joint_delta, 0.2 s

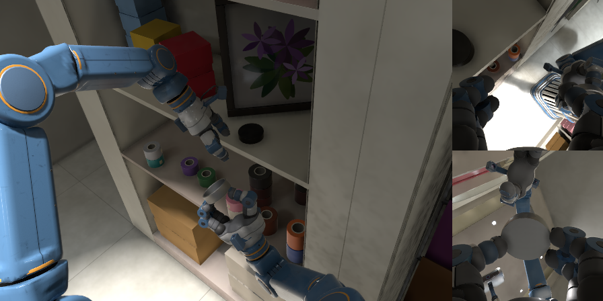R joints -8 100 26 69 88 97 41, 409 259 42, -9 61 79, -54 64 -55, 44, tips 0 -34 108, 15 33 110, -15 32 110. L joints 37 21 12 90 11 59 24, 493 349 97, 28 -45 -85, -57 -79 23, 75, tips 0 50 116, 15 -48 117, -15 -48 117. Torso joints 259. Camera 107 -182 647, 45 60 -66, 73 -67 -10

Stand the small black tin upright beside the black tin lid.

R500500500500500500500485t500514493i499487494m501489495 L582453531580606528360501t500501500i500500500m500500500
